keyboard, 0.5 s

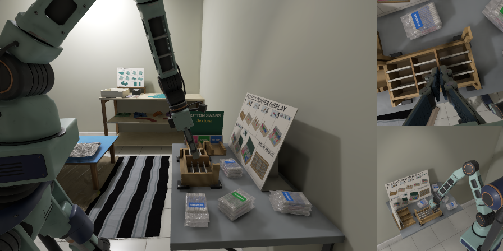R 32 305 663, 33 94 6, 8 3 -100, 3. Base. Camera 400, 1 28 96, 100 -3 0

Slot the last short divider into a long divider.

> f24 x3
